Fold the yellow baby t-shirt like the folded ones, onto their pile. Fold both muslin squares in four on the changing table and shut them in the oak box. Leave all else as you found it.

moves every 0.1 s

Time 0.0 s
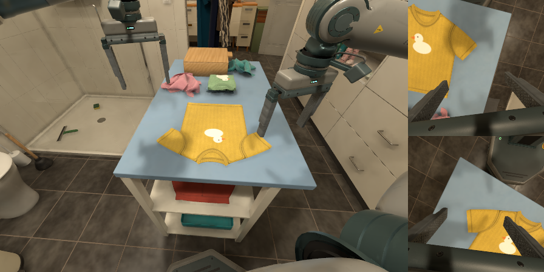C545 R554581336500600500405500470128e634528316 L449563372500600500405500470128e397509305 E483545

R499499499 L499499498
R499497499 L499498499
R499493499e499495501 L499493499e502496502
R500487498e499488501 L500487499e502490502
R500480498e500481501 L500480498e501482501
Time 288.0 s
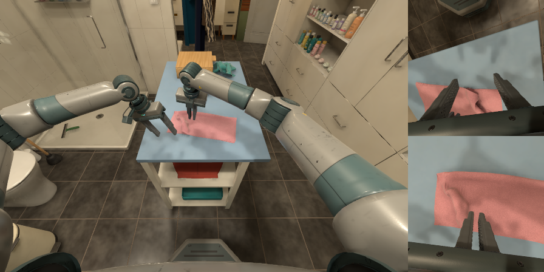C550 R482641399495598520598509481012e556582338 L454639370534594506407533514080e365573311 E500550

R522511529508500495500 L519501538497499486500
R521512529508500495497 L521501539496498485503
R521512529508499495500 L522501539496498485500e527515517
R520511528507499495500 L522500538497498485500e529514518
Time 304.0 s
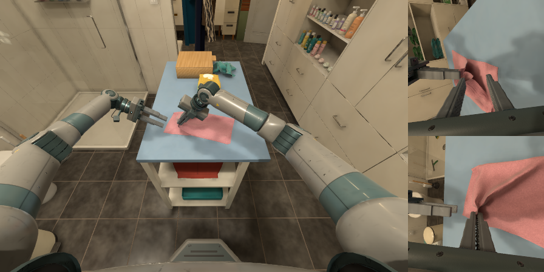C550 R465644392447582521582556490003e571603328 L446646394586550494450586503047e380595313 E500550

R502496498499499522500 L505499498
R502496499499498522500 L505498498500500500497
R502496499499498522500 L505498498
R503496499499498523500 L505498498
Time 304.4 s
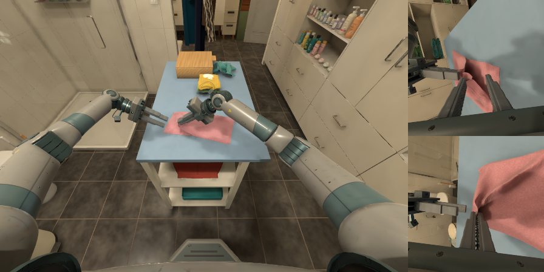C550 R465643392427566519565575490003e577612321 L447646393586550494450586503044e380596314 E500550

R503495499499499523500 L505499498
R504495499499499521500 L505499498
R503495499500500515500
R502497499500500508500
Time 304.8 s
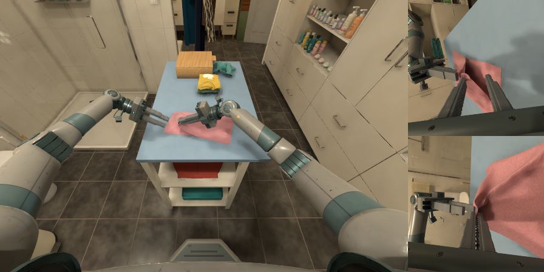C550 R466642392412544516543590490003e579621314 L448646393586550494450586503044e380596313 E500550

hold
hold
hold
hold
L505495499500502495496
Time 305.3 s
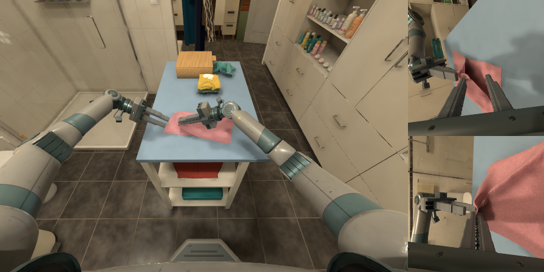C550 R466642392411542517540591490003e579622313 L448646393586550494450586503044e380596313 E500550

L509493500500504491492
L513491501499505488500
L515492502499505488500
L516495501499504491500
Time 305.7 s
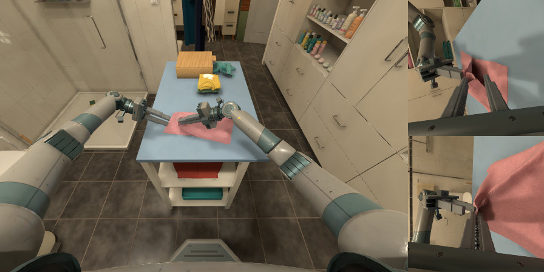C550 R466642392411542517541591490003e579622314 L451644394590542490459591504036e388598318 E500550

L517499499
L517502497
L517503497
L517503498
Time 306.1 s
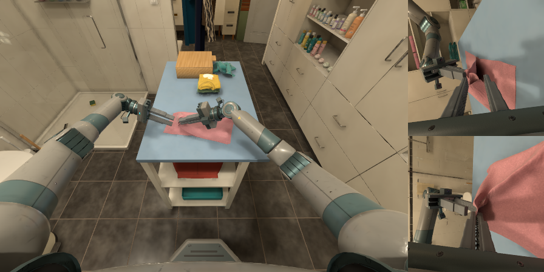C550 R466642392411542517541591490003e579622313 L457644394593536487465593505036e393599319 E500550

L516503498
L512502498
hold
hold
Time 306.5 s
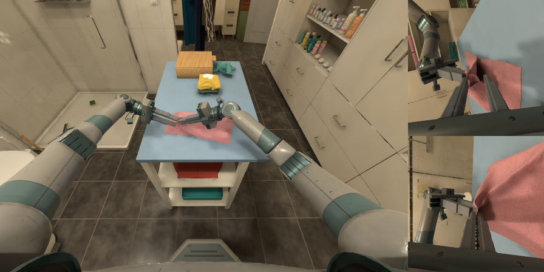C550 R466642392411542517541591490003e578622313 L461646394592536487464593505036e394600319 E500550

hold
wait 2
R501496499500500505500 L502495498500500497500
R501493500500500510500 L504492498499500494497
R501491500500500515500 L505489498499500491500
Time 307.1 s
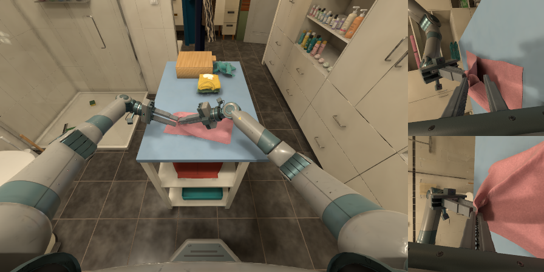C550 R466641392409538516537592490003e578623312 L461645394593533487467594505033e395601320 E500550

R502489500500500516500 L505488499499500491500
R502489500500500516500 L504487499499500491500
R502489500500500516500 L504487498499500491500
R502490499500500516500 L504487498499500490500
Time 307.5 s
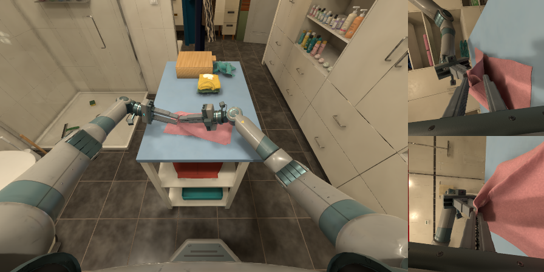C550 R466638392404521516519598489003e575628308 L463641394596523487477597503033e398602321 E500550

R502491499501501515500 L504488498499500491500
R501493499501501511500 L503490498499500493500
hold
hold
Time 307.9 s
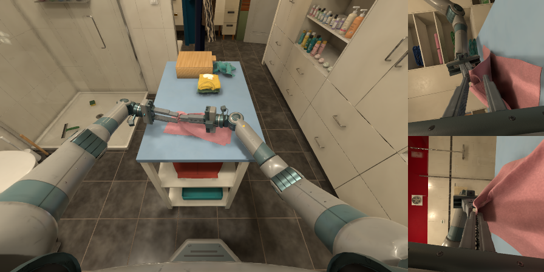C550 R467636392402508517506599490003e571632304 L463638394598514487486599502033e401602322 E500550

hold
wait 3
L501498497
hold
hold
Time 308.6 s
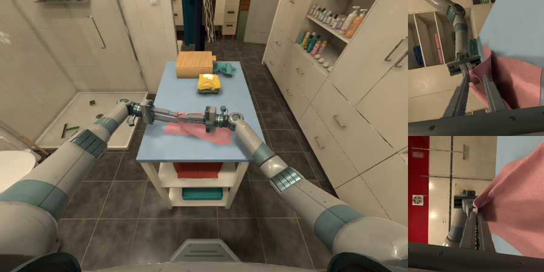C550 R467636392402507517505599490003e571632304 L463638394598514487486599502033e401603322 E500550

L501498497
hold
hold
L501497498500500500493
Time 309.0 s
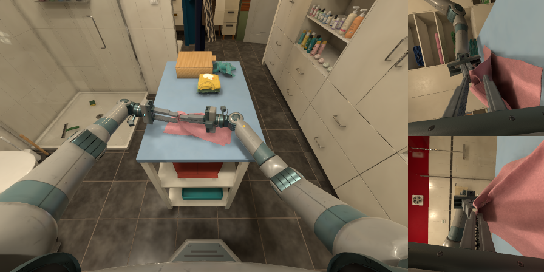C550 R467636392402507517505599490003e571632304 L463638394598514487486599502033e401603321 E500550

L502496498500500500486
L502495498
L502495497500500501492
L501495497500500500493
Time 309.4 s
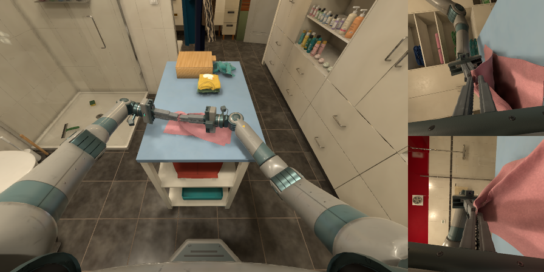C550 R467636392402507517505599490003e571632304 L464637394598514487486599502011e400603321 E500550

L501495497500500500496
L502495497
L502496497
L502496498500500500495
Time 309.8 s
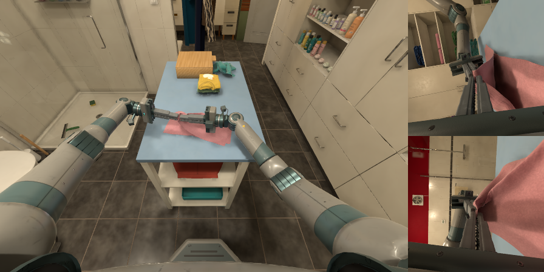C550 R467636392402507517505599490003e571632304 L464636394598514487486599502005e399603320 E500550

L502496498
L502496498
hold
hold
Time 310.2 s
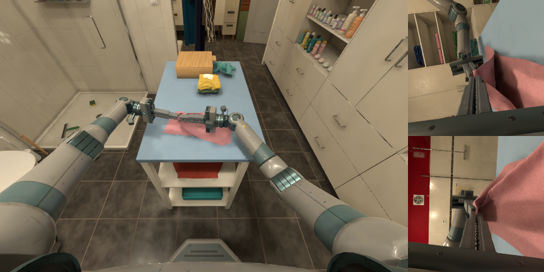C550 R467635392402506517505599490003e571633304 L464636394598514487486599502002e399603320 E500550

hold
R501500499499500499510
R501499499499500499519
R502498499
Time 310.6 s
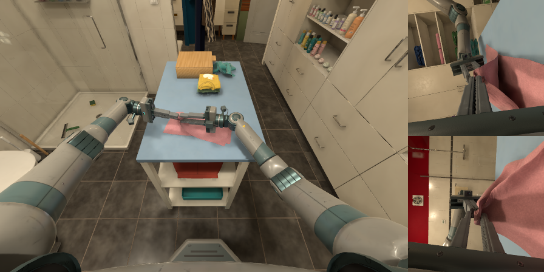C550 R467636393402507517505599490022e571632304 L464635394598514487486599502002e399603320 E500550

R503497498 L500499498500499501500
R508494498500500496500 L498501497500496503500e484502491
R513489498500500491500 L495503497500492506500
R517485498500500487500 L492504496500488507500
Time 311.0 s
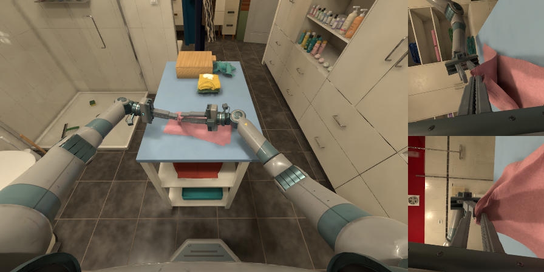C550 R469634392402513517511599489022e575631305 L463636394598518492482598501002e393604317 E500550

R519485498500500485504 L491503496501487507500
R520486498500499485500 L491503496501487507500
R520487498500499485500 L491504496500487508500
R522491500501498483500 L489507496499485509500
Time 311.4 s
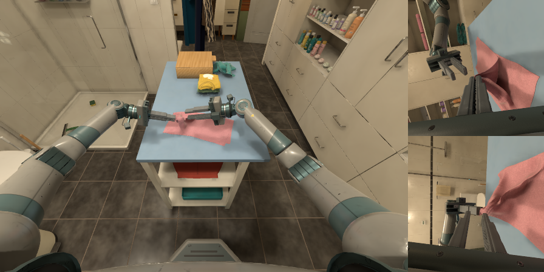C550 R476629392406530517529595490026e586623310 L460638393596527507473596498002e379606307 E500550

R524494502503497481496 L488511494498483509500
R526497503504496480500 L486512493498482509500e464495469
R528498504504495479496 L486513493498481509500e467491472
R528499504503495479500 L485513493498481509500
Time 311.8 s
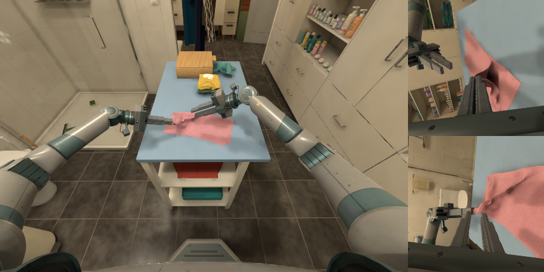C550 R484629394415550514550586495022e593612317 L455643391589538526464593489002e367605296 E500550

R529499505503496479496 L486513493498482509500
R526503505502499481500 L489513495498483508500
R524507505502502483496 L492513497497485507500
R521510506502504484500e501487508 L494512499497486506500
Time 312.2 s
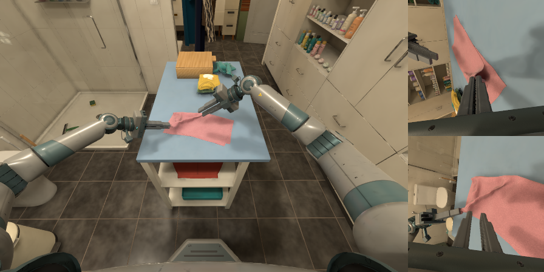C550 R493630396428568515568573498018e596602322 L451648390578546541459589478002e358600289 E500550

R520511507502504485496e500489506 L495512500497486506500
R520511506502505485500 L495512500497486505500
R519509506502505486500 L496510499497487505500
R514506504501504490500 L497507498498491503500
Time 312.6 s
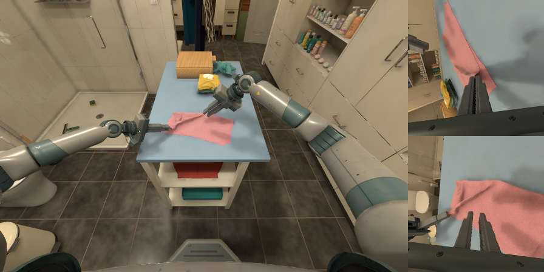C550 R499634398441578521579561495014e597598324 L449652390568552551458585469002e355593289 E500550

R508503502 Le499490506
hold
hold
hold
hold
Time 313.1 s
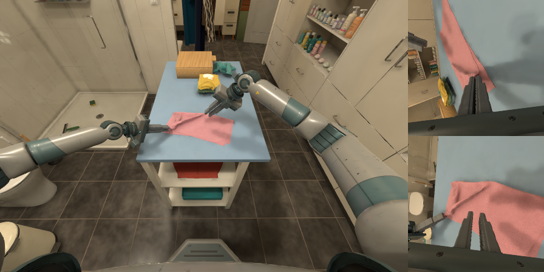C550 R500635399444580521581558494014e597596324 L449652390567553553458585468002e354590290 E500550

hold
hold
hold
L501499500
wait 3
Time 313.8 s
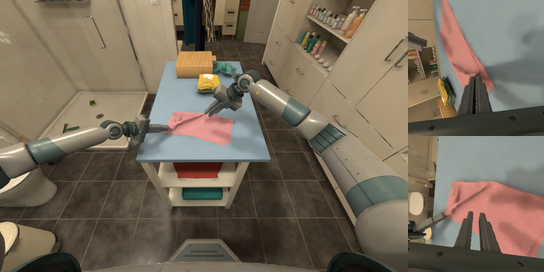C550 R500635399444580521581558494014e597596324 L449652390567553553458585468002e354590291 E500550

R504502493496505499500 L500499498499499501500
R507505488492509498497 L499500498499499502500
R510508484489513498500 L499500498498499502500
R511508483487514498500 L499500498498499502500
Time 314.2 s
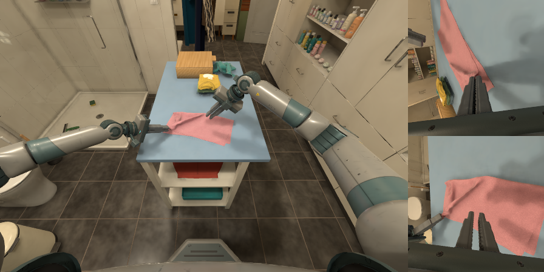C550 R502637395447583520581556481011e598597324 L448653390565555552457584466002e354589291 E500550

R511508483487515498500 L499500498498499502500
R511507483487515497500 L498500498498499503500
R511507483487515497500 L498500498498499503500
R511507483487515497503 L498500498498499503500
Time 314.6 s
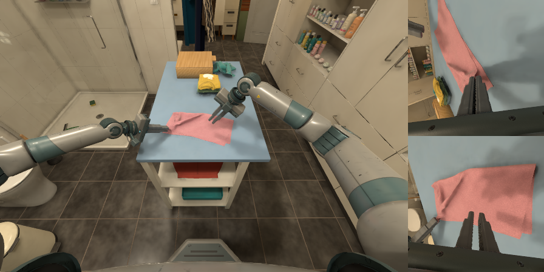C550 R506639390453587516577549459012e599597323 L448653390563558552455582464002e354588291 E500550

R510508483487515498500 L498501498498499502500
R510508483487515498496 L498501498498499502500
R510508482487514498500 L498500498498499503500
R510508482487514497500 L499500498
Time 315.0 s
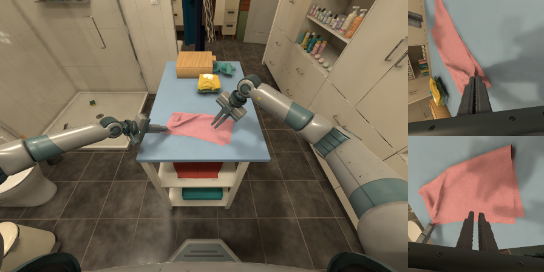C550 R509642385457590511570541441010e600598322 L447654390561560551454580462002e354588292 E500550

R509509482487515496500 L499500498499499502500
R508510482487515495497 L499501498
R507510481486515495500 L499502498
R507510480486515495500 L498502498
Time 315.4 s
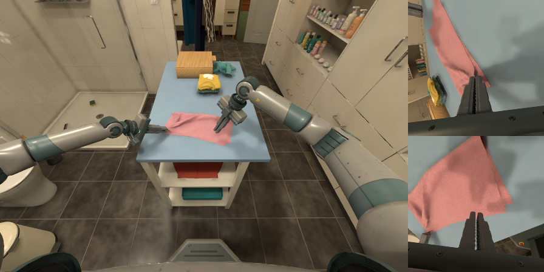C550 R512646379464593502558525423005e600599322 L446655389560561551453579460002e354588292 E500550

R507510480485515494500 L498502498
R506511480486515494500 L498502498
R506510481486515494500 L499502498
R506510482487514495500 L499502498
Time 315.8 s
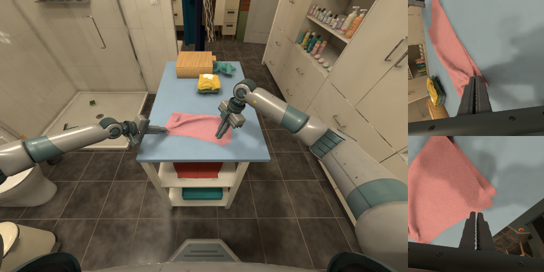C550 R514650372470595493544507411005e598600322 L445656389560561551453579461002e354588291 E500550

R505511486490510496500 L500502498
R504512491 L500503499
R503512495 L501504499
R503512498 L501504499
